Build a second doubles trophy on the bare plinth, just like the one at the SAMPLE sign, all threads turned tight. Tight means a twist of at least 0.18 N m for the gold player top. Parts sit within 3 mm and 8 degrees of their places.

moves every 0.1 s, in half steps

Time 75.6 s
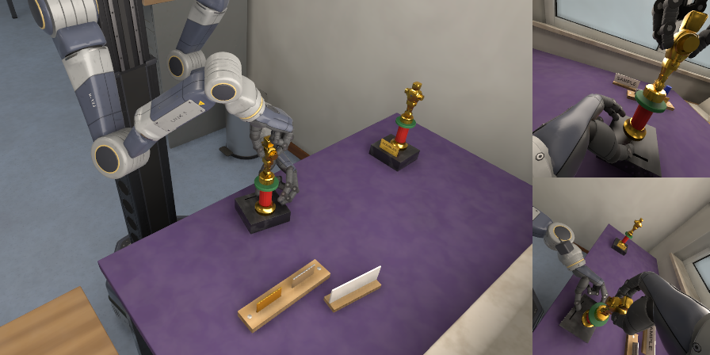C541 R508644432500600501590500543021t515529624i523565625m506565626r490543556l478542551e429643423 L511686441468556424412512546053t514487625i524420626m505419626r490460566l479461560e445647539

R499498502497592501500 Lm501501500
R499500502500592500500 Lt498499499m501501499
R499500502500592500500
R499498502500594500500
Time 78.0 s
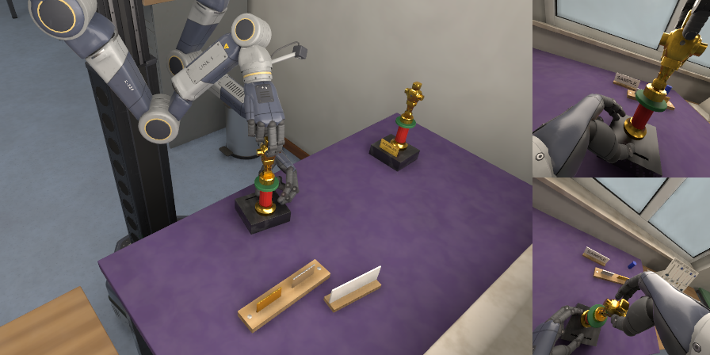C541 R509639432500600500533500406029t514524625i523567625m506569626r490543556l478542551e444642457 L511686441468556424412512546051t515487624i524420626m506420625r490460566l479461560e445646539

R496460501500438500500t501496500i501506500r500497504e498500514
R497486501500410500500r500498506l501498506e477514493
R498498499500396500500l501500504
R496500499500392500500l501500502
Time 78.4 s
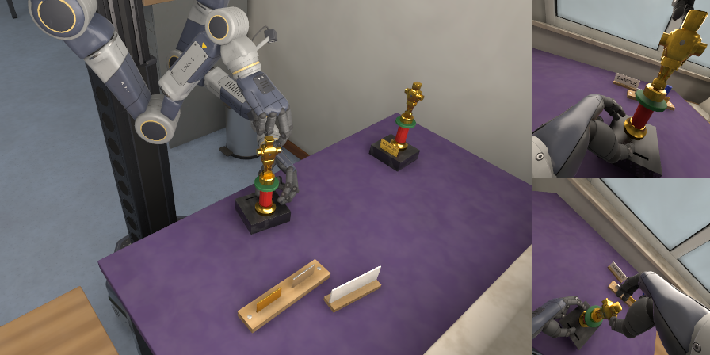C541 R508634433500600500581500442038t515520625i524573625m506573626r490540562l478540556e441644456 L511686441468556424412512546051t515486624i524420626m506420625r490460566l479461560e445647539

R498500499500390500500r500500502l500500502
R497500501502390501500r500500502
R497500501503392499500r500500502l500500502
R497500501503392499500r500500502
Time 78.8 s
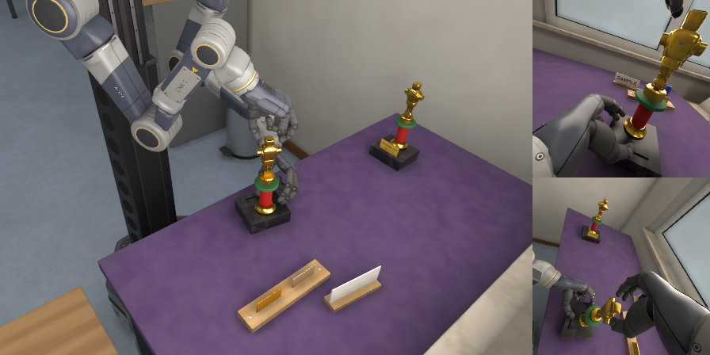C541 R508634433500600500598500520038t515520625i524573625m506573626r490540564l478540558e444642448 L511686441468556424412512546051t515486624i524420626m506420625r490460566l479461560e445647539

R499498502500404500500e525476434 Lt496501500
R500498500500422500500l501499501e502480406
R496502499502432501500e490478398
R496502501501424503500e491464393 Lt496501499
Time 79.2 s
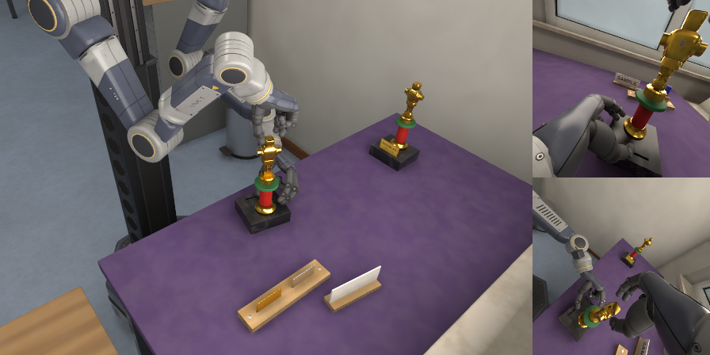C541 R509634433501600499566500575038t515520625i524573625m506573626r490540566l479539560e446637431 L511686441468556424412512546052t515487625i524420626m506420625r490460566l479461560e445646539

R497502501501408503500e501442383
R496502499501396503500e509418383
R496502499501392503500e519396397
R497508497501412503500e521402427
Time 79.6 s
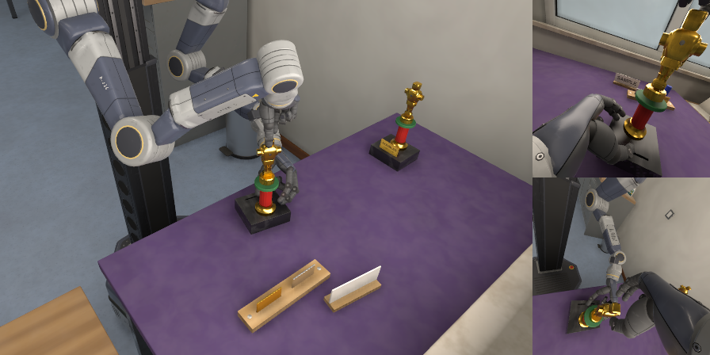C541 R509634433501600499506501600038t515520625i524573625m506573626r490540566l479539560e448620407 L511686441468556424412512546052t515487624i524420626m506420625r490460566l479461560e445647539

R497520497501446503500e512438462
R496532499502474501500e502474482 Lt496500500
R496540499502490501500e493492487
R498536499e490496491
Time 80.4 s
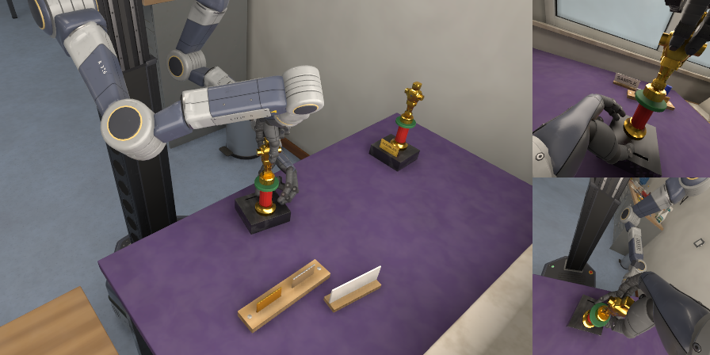C541 R508644432500600500469500595038t515520625i524573625m506573626r490540566l479539560e448612400 L511686441468556424412512546051t515487625i524420626m506420625r490460566l479461560e445646539

hold
hold
hold
Lt496501499
R497498501
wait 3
R497500501498502499500t500506500i500495500m500495500
R497500501498506499500e496494492
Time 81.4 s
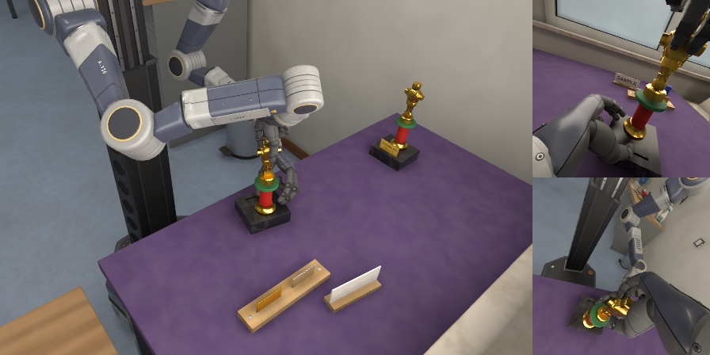C541 R508644432500600500470500595036t515521625i524572625m506572626r490540566l479539560e448612400 L511686441468556424412512546052t515487624i524420626m506420625r490460566l479461560e445646539

R499498502500506500500t500505500i500495500m500495500e495488488
R499498502500506500500t500505500i500495500m501495500e495490490
R497498501500506500500t500505500i500495500m501495500
R498498499500510500500t501500500i500497500m500497500 Lt497501500
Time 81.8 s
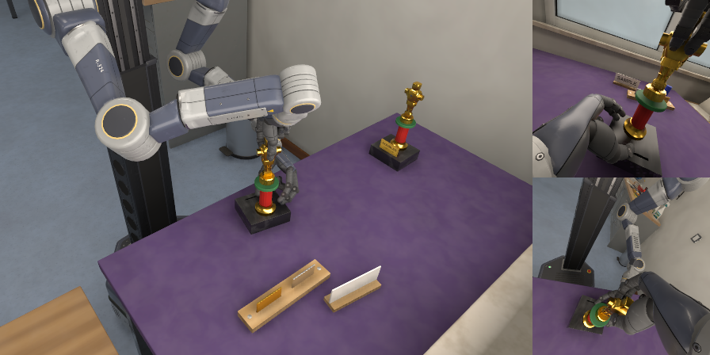C541 R508644433500600500474500597024t515527625i524566626m507566626r490540566l479539560e446610397 L511686441468556424412512546052t515487624i524420626m506420625r490460566l479461560e445646539

R498500499500526500500t501510497i499495498m499495497r500500499l500500499
R498500499500546500500t502521493i498490497m499490495r500500497l500500497
R498500499500572500500t504529489i498487495m499486493l501500497
R498500499500594500500t504527490r500500497e425546491
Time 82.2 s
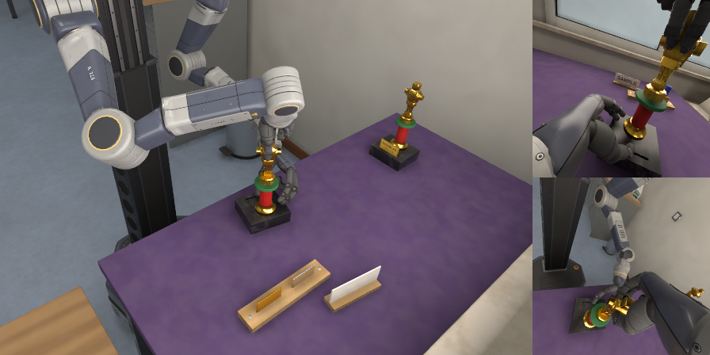C541 R508644433499600500509500600021t514529624i524565625m506566625r490540563l479539557e438616396 L511686441468556424412512546051t515487624i524420626m506420625r490460566l479461560e445646539

R497498501498604499500i498486495m500485494r500500497l501501497
R498498499498606499500
R500498500501608498500r500500497l500500498
R498500499501608498500r500501497l500500498
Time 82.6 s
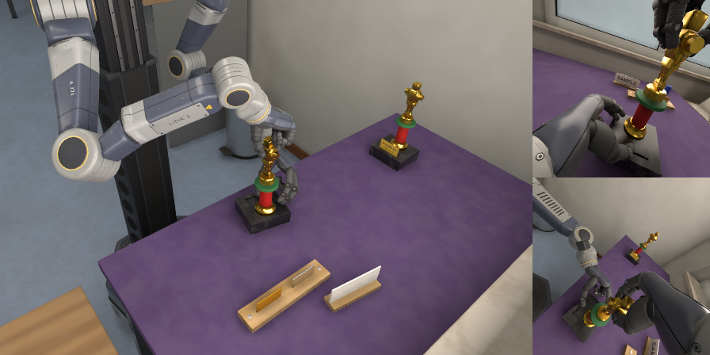C541 R508644433499600500578500563021t515530624i524565625m507566625r490540560l479540554e423627398 L511686441468556424412512546051t515486624i524420626m506420625r490460566l479461560e445646539

R498498499498606499500
R498498499497606501500
R498498499500608500500m498485494r500501498l500501499e528518530
R498498499500608500500 Lt496502500
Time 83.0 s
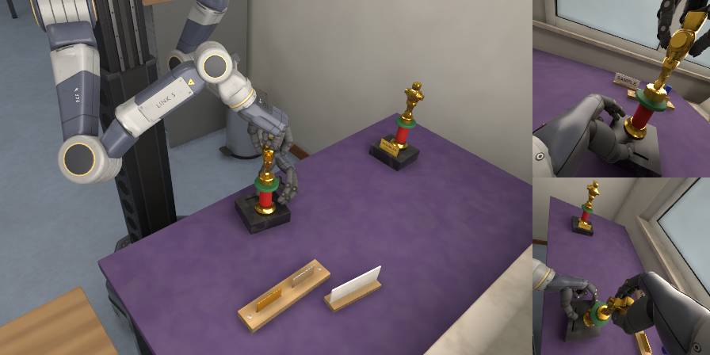C541 R508644433500600501599500487021t515530624i524566625m507566625r490541558l479540553e423634405 L511686441468556424412512546051t515486624i524420626m506420625r490460566l479461560e445647539

R498498499497608501500 Lm500500501
R498498499497602501500r499501499l500501499e578490533
R497498501498574499500 Lt496502499
R497498501498546499500
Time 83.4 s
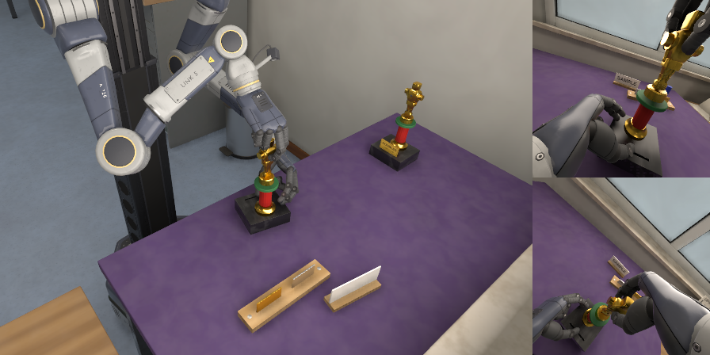C541 R508644433500600500566500425021t516530624i523566625m506566625r490542556l478541551e437633412 L511686441468556424412512546051t515487624i524420626m506420625r490460566l479461560e445646539

R499494504500530500500e538454472 Lm500499500
R497496503500528500500e545402424
R496498499500530500500e544386426 Lt496502500
R497498497501530503500e542398452
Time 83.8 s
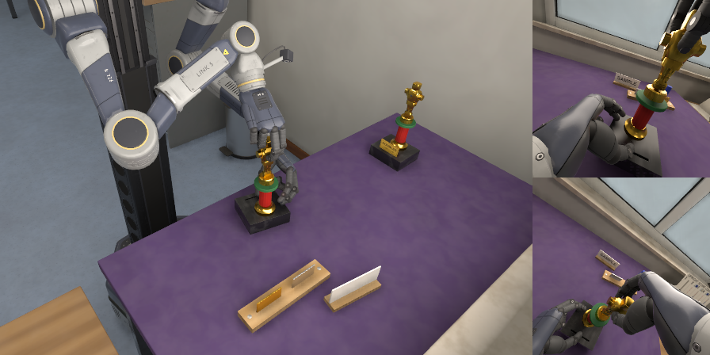C541 R508644433501600500547499412021t515530624i523566625m506566625r490542556l478542551e446617402 L511686441468556424412512546052t515487624i524420626m506420625r490460566l479461560e445646539

R496498501501530503500e537414474
R496498501500532500500t501526490i499486496r500501499e535426488
R496498501500534500500e535430496
R496498501500524500500e525454501
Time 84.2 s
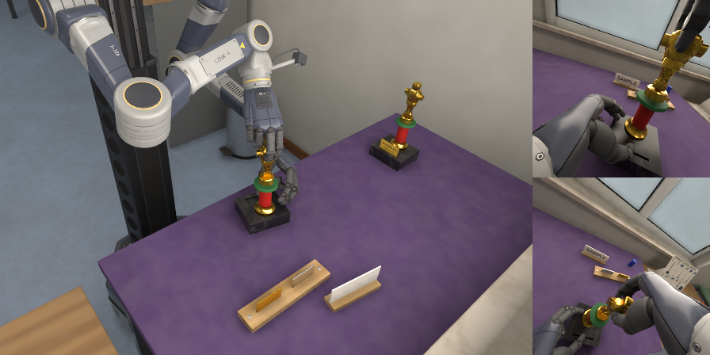C541 R508644432500600500524500403021t516529624i524565625m506566625r490543556l478542551e454600398 L511686441468556424412512546052t515487624i524420626m507420625r490460566l479461560e445646539

Lt495502500
R496498501502502501500
hold
Rt501523492i498488496m500488495
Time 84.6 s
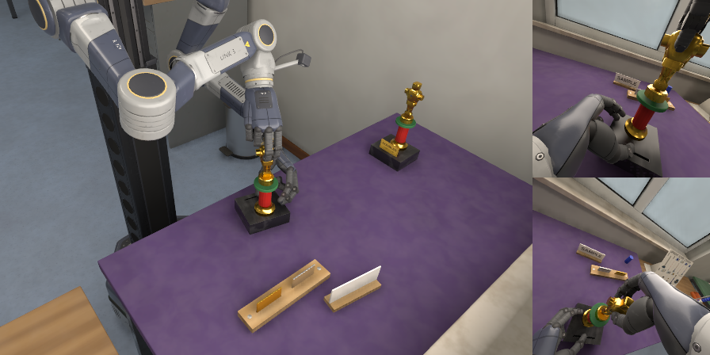C541 R508644432500600500520500402021t515529624i524565625m506566625r490543556l478542551e455598398 L511686441468556424412512546052t515487624i524420626m507420625r490460566l479461560e445647539

R497496501500496500500t500510498i499495499m500495499e501490498
R497496501500494500500t500499500i500501500m500501500e500482494
R496488501500488500500t500498500i500502500m499502500e497478491
R495476503500482500500t500498500i500503500m500503500e494468486
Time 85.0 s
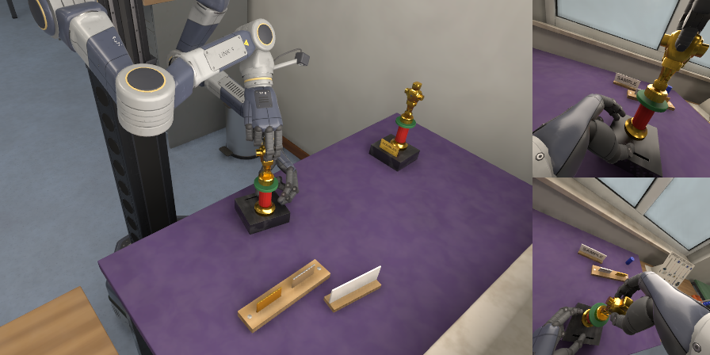C541 R508643432500600500524500403025t516527624i524567625m506567626r490543556l478542551e455594397 L511686441468556424412512546051t515486624i524420626m506420625r490460566l479461560e445646539

R499460502500476500500t499497500i500503500m500504500e493444481
R499448502502466501500t499494500i500505500m500505500r500499504l500499501e486420477
R499460502502440501500l501498505e457418457
R497486501502410501500r500498507l500499504e424458447 Lt495503500
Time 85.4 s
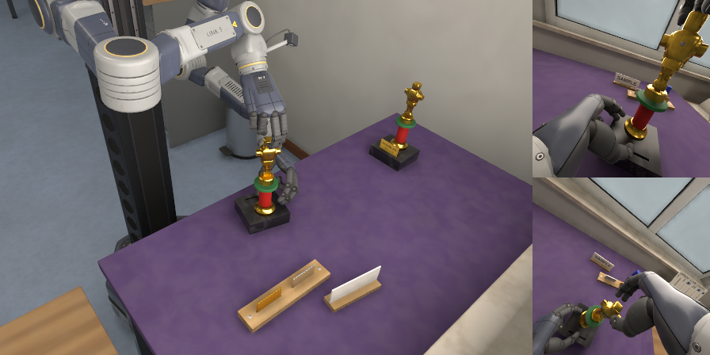C541 R508634432500600500552500415035t515522624i524572625m506572626r490542559l478540553e450579391 L511686441468556424412512546051t515486624i524420626m506420625r490460566l479461560e445646539

R497498501500394500500t500499500l500499503
R497498501501392498500i499500500r500501503l500500502
R497498501503398499500r500500502e397504460
R499500502502408501500r500500502l501500502
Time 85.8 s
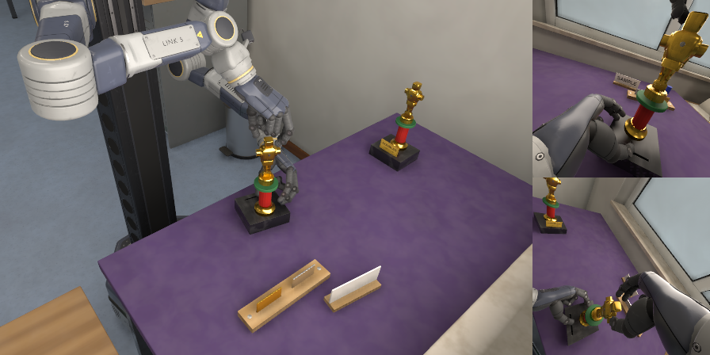C541 R507634432499600500597501477037t515521624i524573625m506573626r490541564l478540557e429578380 L511686441468556424412512546051t514486624i524420626m506420625r490460566l479461560e445647539

R501500503501416498500 Lt496503500
R501498503503420499500r500500502l500500502
R502498501503424499500
R502498501503424497500l500500501
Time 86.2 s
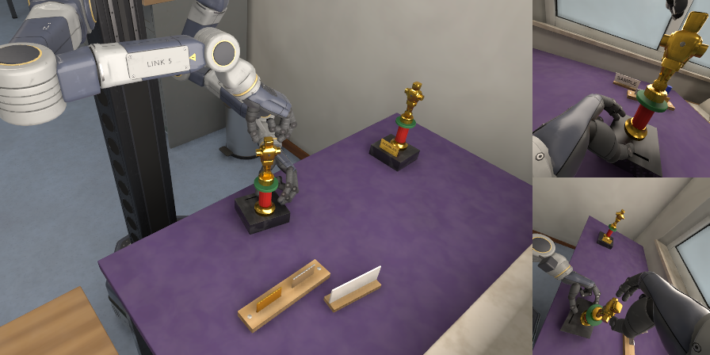C541 R508634432499600499593501537037t515521624i523573625m506573626r490541566l478540559e420580378 L511686441468556424412512546051t515486625i524420626m506420625r490460566l479461560e445646539

R501498503503422499500
R501498503501420498500
R501500504500410500500
R499500502500400500500
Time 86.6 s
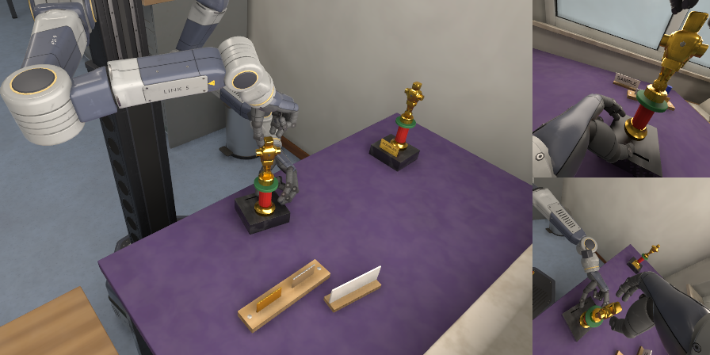C541 R508634432499600500554500584037t515521624i523573625m506573626r490541566l478539559e426589380 L511686441468556424412512546052t515486625i524420626m506420625r490460566l479461560e445646539

R499500502500392500500e587504531
R499500504500390500500r500499500
R499506504500412500500 Lt496503499
R499520502498446499500
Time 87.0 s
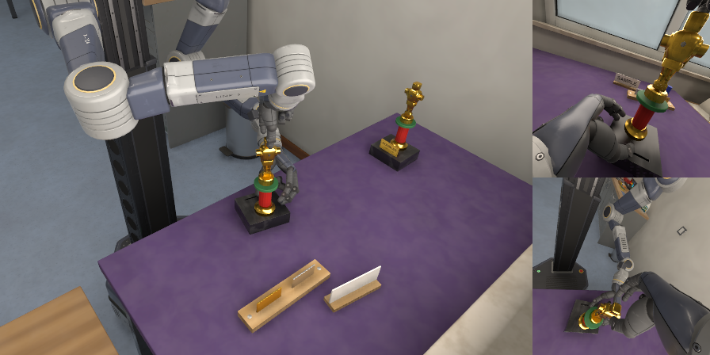C541 R508635433500600501481499598037t515521624i523573625m506573626r490540566l478539559e444590388 L511686441468556424412512546052t515487625i524420626m506420625r490460566l479461560e445647539

R498532499498474499500e524504516
R497540501e510512509
R497536501e503514505
R497524501
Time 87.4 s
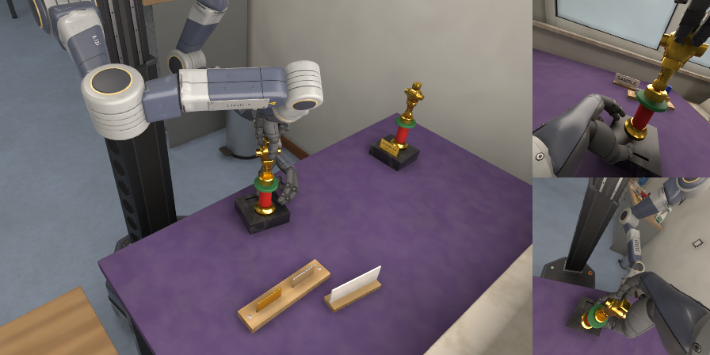C541 R508643432500600501470499595037t515521624i523573625m506573626r490540566l478539559e446592390 L511686441468556424412512546052t515487624i524420626m506420625r490460566l479461560e445646539

R499510502498500499500
R499502502
hold
hold
R499498502500502500500t500505500i500495500m500494500
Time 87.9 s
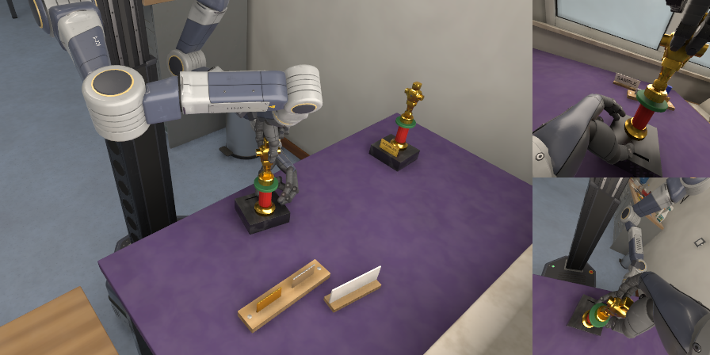C541 R508644432500600500470500595037t515521624i523573625m506573626r490540566l478539559e446593390 L511686441468556424412512546052t515487624i524420626m506420625r490460566l479461560e445646539

R499498502500504500500
R497500501500506500500t500505500i500495500m500494500 Lt496504501
R497500501500506500500t500504500i500495500m500494500
R499498502500506500500t500504500i500495500m500494500
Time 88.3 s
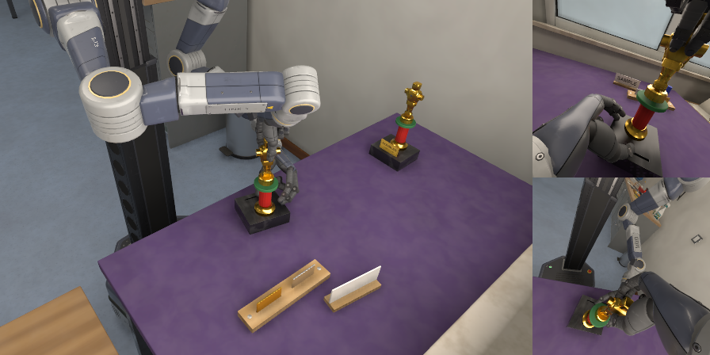C541 R508644432500600500474500596025t515526625i524566626m506565626r490540566l478539559e445593390 L511686441468556424412512546052t515487625i524420626m506420625r490460566l479461560e445646539

R499498502500510500500t500501500i500499500m500499500
R499500502500526500500t501511497i499495498m500495497r500500498l501500499
R498500499500546500500t502522493i499491497m500490495r500500497l501500498e458508479 Lt496504499
R498500499500572500500t503529489i498487495m499486493r500500497l501500497
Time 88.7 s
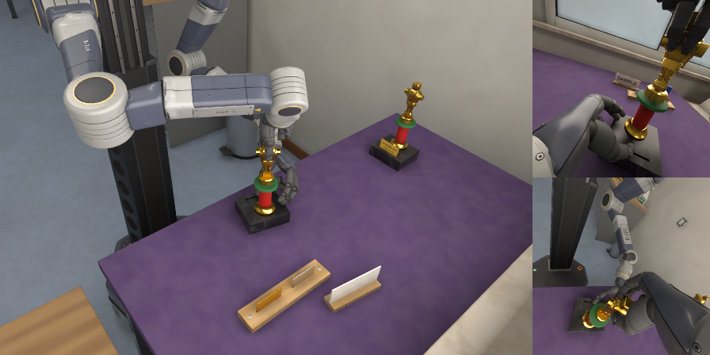C541 R508644432499600500500500600022t515528624i524565625m506565625r490540564l479540558e440594387 L512686441468556424412512546052t515487625i524420626m506420625r490460566l479461560e445646539

R497498501500594500500t503527490r500500497e416508466
R497498501499602497500t503527490i498486496m499485494r500500497l501500498
R497498501499598497500r500500497l500500498
R497498501500588500500r500500497l500500498e449476482
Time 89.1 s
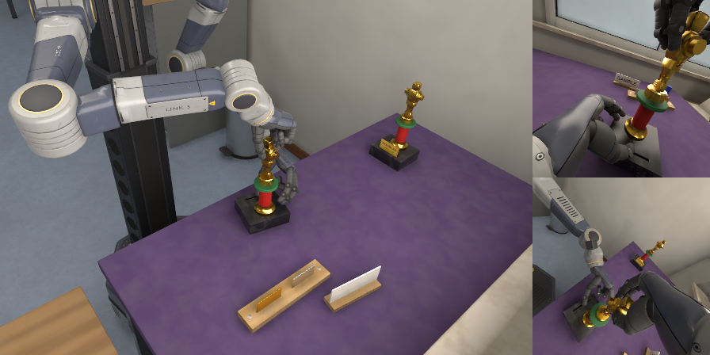C541 R508644432500600500568500574021t514529624i523565625m506565626r490540561l479540555e423595381 L511686441468556424412512546052t515487624i524420626m506420625r490460566l479461560e445647539

R499498502500580500500
R497500501500576500500r500501497l500501498e481480492
R497500501500574500500
R497500501497576501500
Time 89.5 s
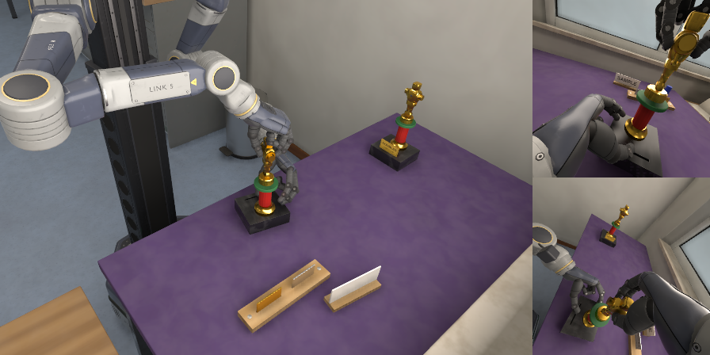C541 R508644432500600501597500525021t514529624i523565625m506565626r490540558l478541552e419590379 L511686441468556424412512546052t515487624i524420626m506420625r490460566l479461560e445647539

R497500501497578501500t504527490r500501499l500501498
R497498501498586499500 Lt497503500
R497498501498594499500
R499498502497602501500r500501499
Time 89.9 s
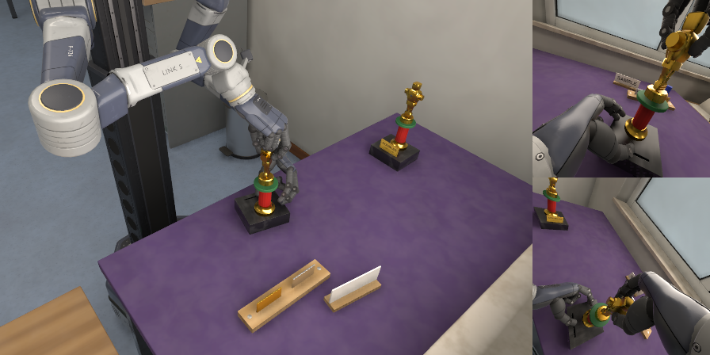C541 R508644432500600501591500459021t515529624i523565625m506565626r490541557l478541551e429595382 L511686441468556424412512546052t515487624i524420626m506420625r490460566l479461560e445647539

R499498502499606502500e603526553
R497498501497608501500e602516561
R497498503497604503500r499501499e599488560
R497498503497580503500e574470544
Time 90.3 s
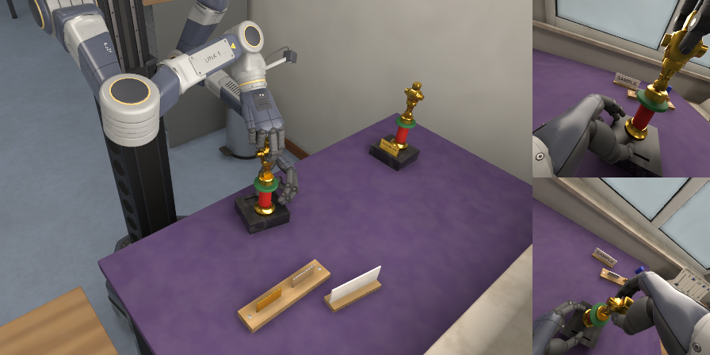C541 R508644432501600501537500407021t515529624i523565625m506565626r490542556l478541551e449598394 L512686441468556424412512546052t516487624i524420626m506420625r490460566l479461560e445646539

R497498503497552501500e546470527
R497498503499526502500
R497498503499508502500
hold
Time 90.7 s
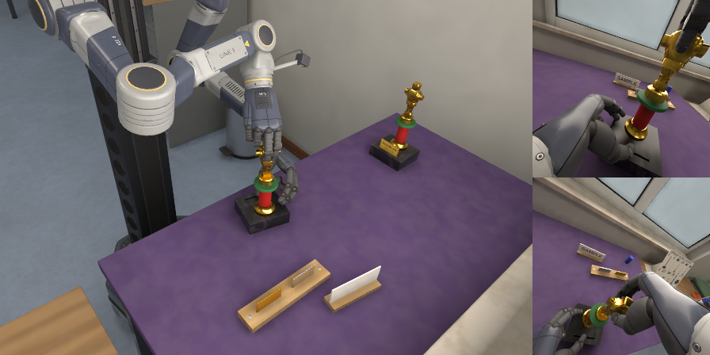C541 R508644432501600500521500402021t515529624i523565625m506565626r490543556l478541551e455595398 L512686441468556424412512546052t516487624i524420626m506420625r490460566l479461560e445647539

hold
R497496503500498500500t502515496i499492498m500491497e503484499
R497494501500494500500t500501500i500499500m500499500e500476494
R497486501500488500500t500499500i500501500m500501500e497474491
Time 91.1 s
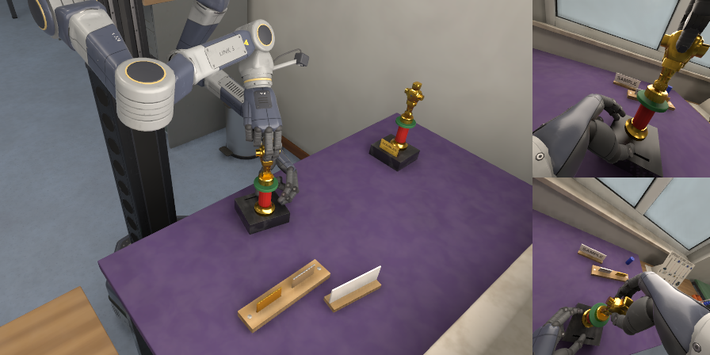C541 R508644432500600500524500403024t515527625i523566626m506566626r490543556l478541551e455592397 L512686441468556424412512546052t516487624i524420626m506420625r490460566l479461560e445646539

R499474502500482500500t500498500i500502500m500503500e492464485 Lt496502500
R499454502500474500500t500497499i500503499m500503499e489446482 Lt496502499
R497446501499462502500t500494499i500506499m500507499r500499502l500499501e477448474
R497464501501434503500t500495500r500499504l500499503e450462459
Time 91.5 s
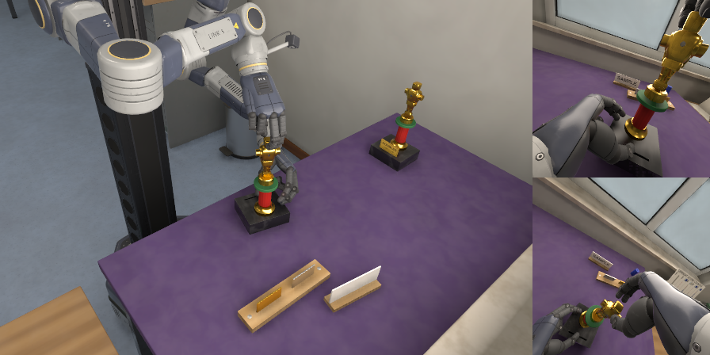C541 R508634433500600500548500412034t515523624i523571625m506571625r490542557l478541551e453582393 L511686441468556424412512546052t515487624i524420626m506419625r490460566l479461560e445646539

R497488501502406501500i500503500m500503500r501497504l501498506e419474445
R498500499500394500500r500499506e397486441
R498500499501394498500r500500504 Lt496502500
R497498501501402498500r500500502l500500502e404502464
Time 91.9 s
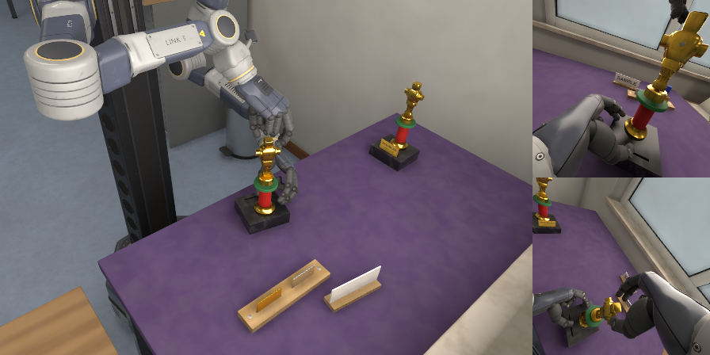C541 R508634432499600500596500471037t515521624i523573625m506573625r490540563l479539557e433578382 L511686441468556424412512546052t515487624i524420626m506420625r490460566l479461560e445646539

R497500503502410501500r500500502l500500502
R500500500502416501500r500500502e444496485
R502500501503422499500r500500502l500500502 Lt496502501
R502498501503424499500r500500502
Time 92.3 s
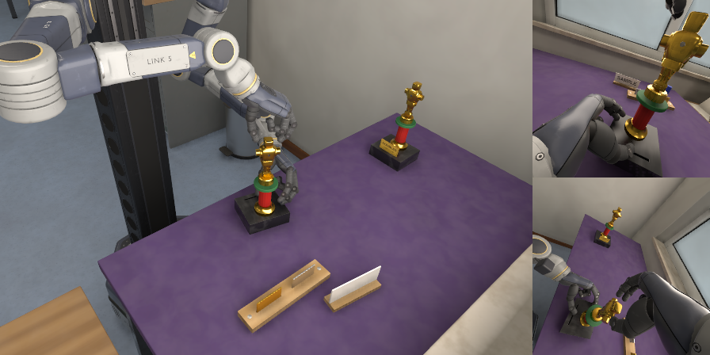C541 R508634433499600499594501533037t515521624i523573625m506573625r490540565l478539559e421578378 L511686441468556424412512546052t515487624i524420626m506420625r490460566l479461560e445646539

R502498501503424499500
R500498500501422498500l501500500
R499500502501418498500e531564514
R499500502500408500500
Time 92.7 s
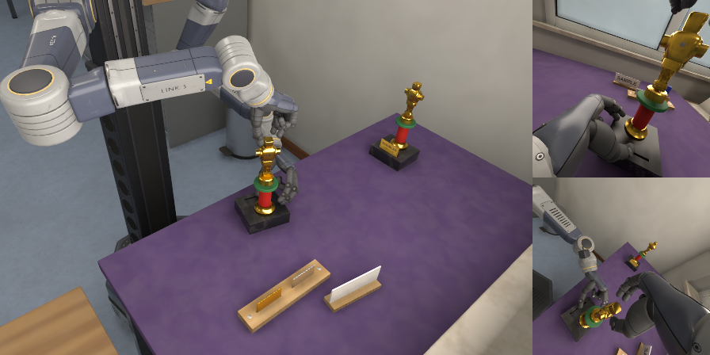C541 R508634432500600500558500581037t515521624i523573625m506573625r490540566l479539560e423588379 L511686441468556424412512546052t515487625i524420626m506420625r490460566l479461560e445647539

R499502502500398500500
R499500502500392500500 Lt497503499
R499500504500392500500e596480540
R499508504498418499500e575474534
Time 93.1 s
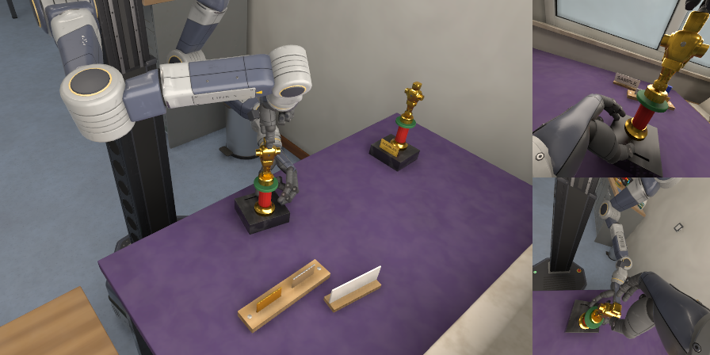C541 R508634433500600501484499599037t515521624i523573625m506573625r490540566l479539560e441591387 L511686441468556424412512546052t515487624i524420626m506420625r490460566l479461560e445646539

R499522502498452499500e545486522
R498536499497478501500
R498540499
R497532501
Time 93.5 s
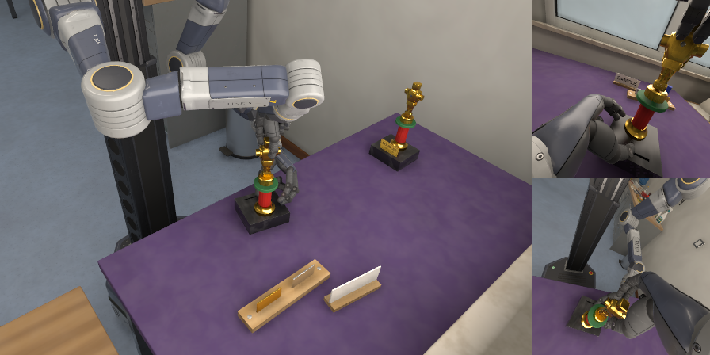C541 R508642432499600500469500595037t515521624i523573625m506573625r490540566l479539560e447591390 L511686441468556424412512546052t515487624i524420626m507419625r490460566l479461560e445647539

R499520502
R499510502
hold
hold
hold
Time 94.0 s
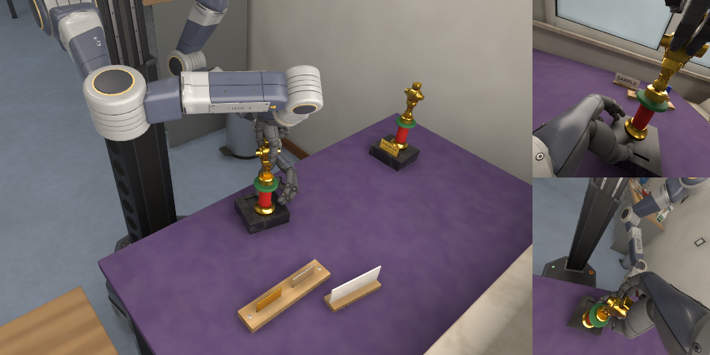C541 R508644433500600500469500595037t515521624i523573625m506573625r490540566l479539560e447593390 L511686441468556424412512546052t515487624i524420626m507419625r490460566l479461560e445647539

R497498501500502500500t500505500i501496500m501495500
R497498501500504500500
R499498502500506500500i500496500m500495500 Lt496502500
R499500502500506500500t500504500i500496500m500495500
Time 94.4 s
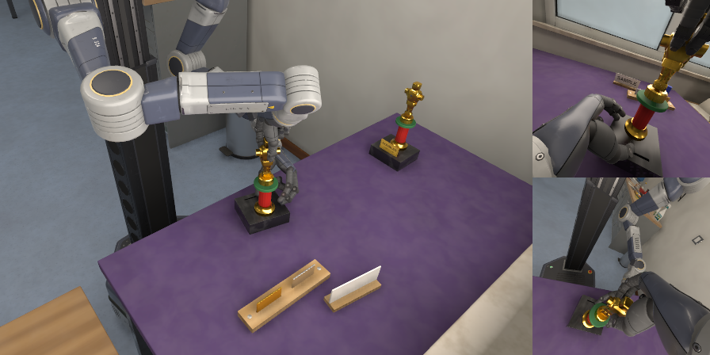C541 R508644432499600500473500596027t515525624i524568625m506567625r490540566l479539560e446593390 L511686441468556424412512546052t515487624i524420626m506419625r490460566l479461560e445647539

R499500502501506498500i500496500m500495500
R497498501501510498500t500504500i500496500m500495500
R497498501500526500500t500501500i499500500m500499499
R500500500500546500500t501511497i499496499m499495497r500500499l500500499e460504479
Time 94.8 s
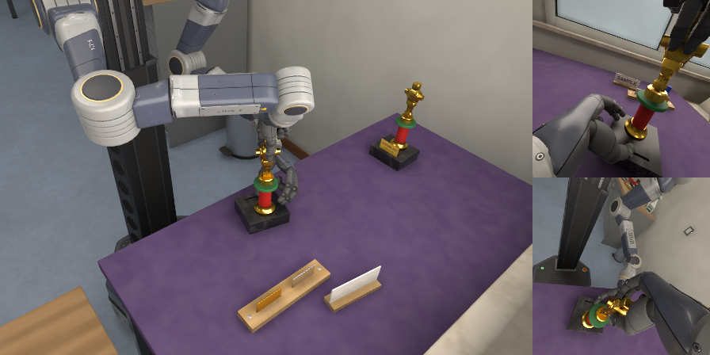C541 R508644433500600500488500599025t514526625i523566625m507565626r490540566l479539560e443594388 L511686441468556424412512546052t515487624i524420626m506419625r490460566l479461560e445647539

R500500500500572500500t503522493i499491497m499489495r500500497l500500497
R497500501500594500500t504528490i499487496m499485494e418504466
R497498501500600500500r500500497l501500497
R497498501500598500500i498487496r500500497
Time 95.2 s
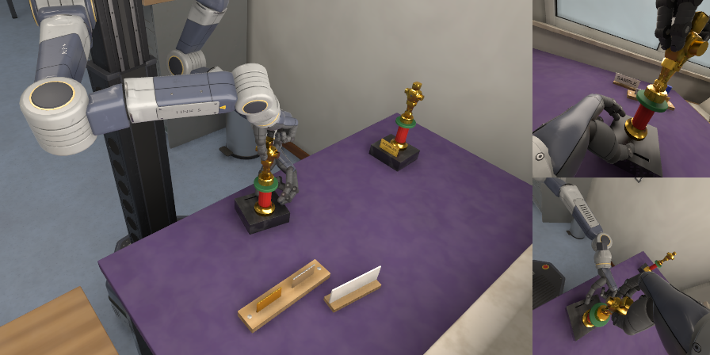C541 R508644432500600500554500584021t515529624i524565625m506565625r490540562l479539556e427594382 L511686441468556424412512546052t515487624i524420626m506419625r490460566l479461560e445646539

R497498501500590500500m499485494r500500497l501501498
R497498503500580500500r500500497l500500498
R497500503498574499500
R497500503498574499500r500501497l500500498e499488497
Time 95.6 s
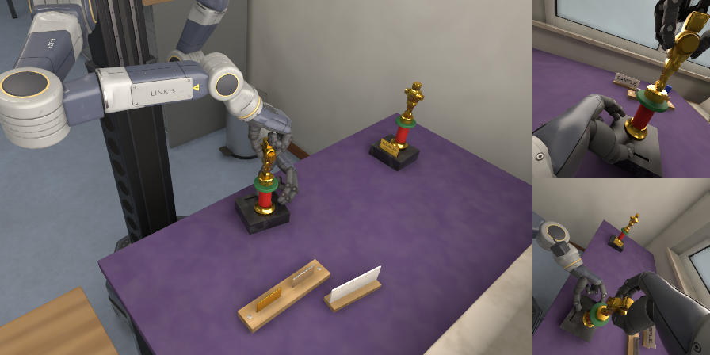C541 R508644432500600500592500539021t514529624i523565625m506565625r490540559l479539554e419589379 L511686441468556424412512546052t515487624i524420626m506419625r490460566l479461560e445647539

R497500503500574500500 Lt497502501
R497500503499574502500
R499498502497584501500r499501498l500501499 Lt497502500
R499498502497594501500e572524524
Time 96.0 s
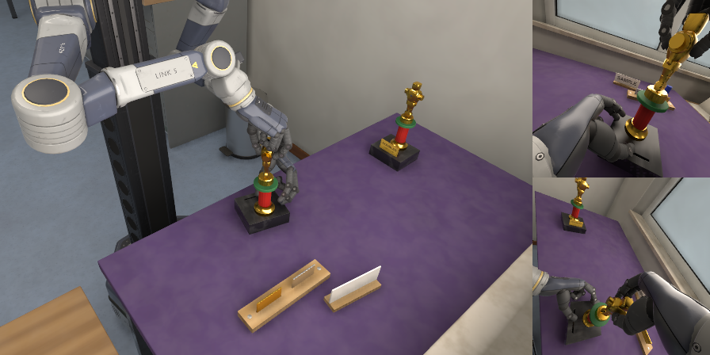C541 R508644432500600501598500479021t514529624i523565625m506565625r490541557l479540552e424593381 L511686441468556424412512546052t515487625i524420626m506419625r490460566l479461560e445647539

R499498502498600499500
R499498502497606501500r500502499l500501499e604524551
R499498502497608501500e606520562
R499498504497606501500e601490561
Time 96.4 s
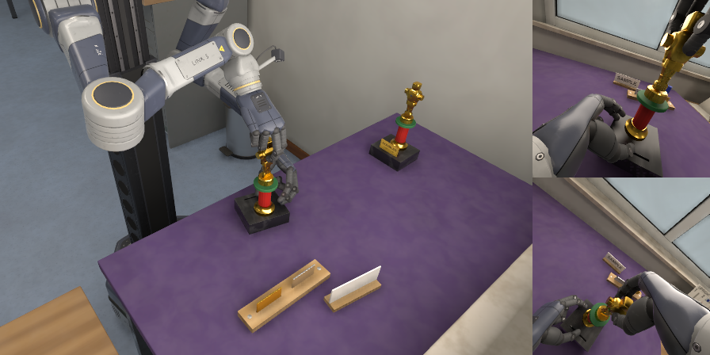C541 R508644432501600501553501415021t514529624i523565625m506565625r490543556l478542551e444598390 L511686441468556424412512546052t515487625i524420626m506419625r490460566l479461560e445646539

R499498504497584501500e578470547
R499498504497554503500e551470532
R499496502499528504500
R499498502499510502500
